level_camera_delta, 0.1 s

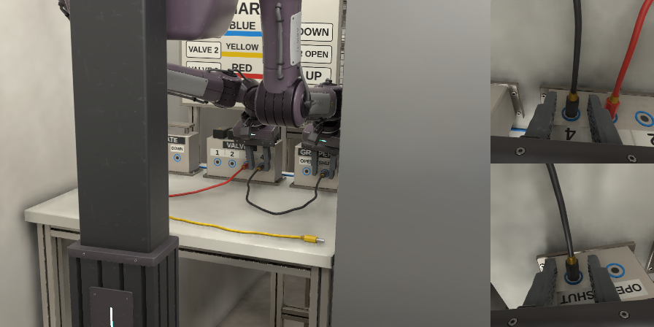R 206 419 1650, 2 95 32, -93 -10 36, 34. L 43 419 1713, 12 95 29, -93 0 37, 34. Base. Camera 478, 0 24 97, 100 -1 0

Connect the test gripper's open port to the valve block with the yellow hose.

R499496499500500500500 L499496499500500500500 B500500500
